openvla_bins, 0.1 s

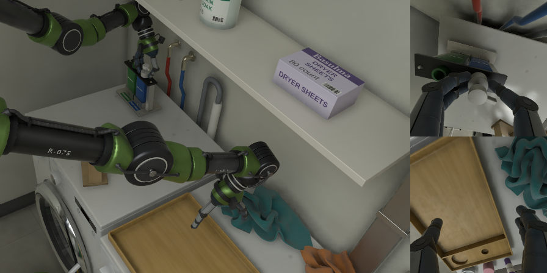R 41 233 1172, -16 73 67, 92 -14 36, 126, tips 0 -75 146, 12 74 147, -12 74 147. L -227 -249 1587, -16 72 67, 72 56 -42, 30, tips 0 25 145, 12 -22 146, -12 -23 146. Base. Camera 1086, 15 -73 -67

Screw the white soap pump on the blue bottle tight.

128 128 128 128 128 128 255 128 128 128 128 128 128 128 128 128 128 128 128 135 96 98 75 128 130 128 128 127 128 128 127 128 128 128 128
